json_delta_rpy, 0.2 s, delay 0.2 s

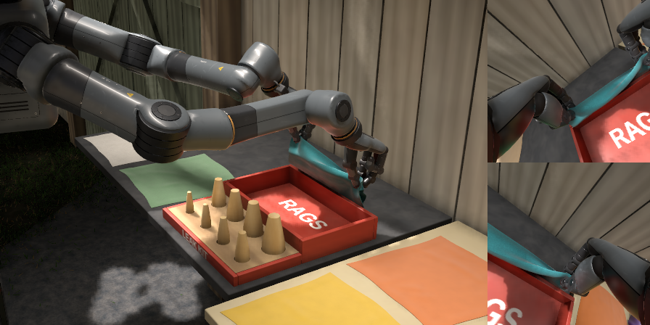R 752 -300 114, 5 1 -100, 97 22 5, 0, tips 17 31 123, 23 46 124, 6 47 123, -14 43 56. L 673 -118 157, 0 2 -100, -97 -23 -1, 0, tips 17 -41 122, 24 -56 125, 6 -53 125, -14 -43 56. Base. Camera 113 -1460 722, 27 87 -40, 95 -30 0

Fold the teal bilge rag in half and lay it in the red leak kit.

{"right": {"position": {"x": -9.7, "y": -2.2, "z": -5.1}, "rotation": {"roll": -0.1, "pitch": -1.0, "yaw": 0.0}}, "left": {"position": {"x": -12.9, "y": -3.2, "z": -8.0}}}
